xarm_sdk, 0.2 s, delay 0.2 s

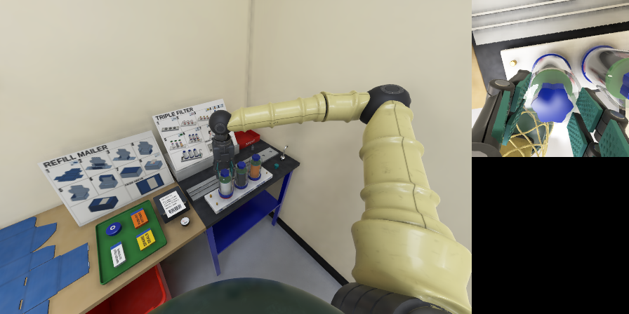R 622 -116 985, 0 0 -100, -7 -100 0, 52. Base. Head -16 39. Camera 132 -24 1465, 75 -22 -63, -28 -96 0
arm.set_servo_cartesian([621.6, -116.4, 984.6, -180.0, 0.3, -3.8])
arm.set_gripper_position(395)
base.move(0.0, 0.0, 0.0)
head.move(-16.4, 38.9)

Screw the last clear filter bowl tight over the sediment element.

arm.set_servo_cartesian([621.4, -117.2, 984.5, -179.9, 0.2, 43.3])
arm.set_gripper_position(391)
